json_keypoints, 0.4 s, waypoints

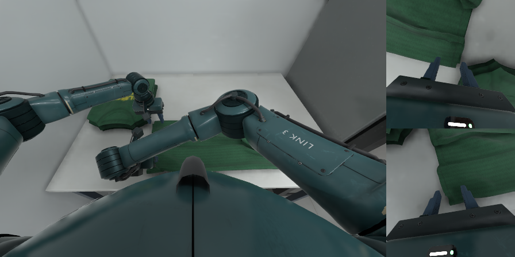R 345 168 855, 47 -8 -88, -1 -100 8, 48. L 539 171 853, 8 -8 -99, 1 100 -8, 48. Base. Head 0 52. Camera 104 0 1351, 62 0 -79, 0 -100 0
{"right": {"points": [288.4, 177.7, 960.1, 345.1, 202.3, 851.8, 344.4, 134.4, 857.4]}, "left": {"points": [529.4, 180.6, 972.6, 538.9, 204.6, 850.6, 538.5, 136.6, 856.3]}, "base": [0.0, 0.0, 0.000], "head": [-0.001, 0.908]}

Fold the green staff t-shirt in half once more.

{"right": {"points": [289.2, 180.9, 926.8, 346.5, 205.2, 818.6, 345.9, 137.3, 824.6]}, "left": {"points": [529.1, 183.9, 940.2, 539.4, 207.4, 818.1, 539.1, 139.4, 824.1]}, "head": [-0.001, 0.907]}
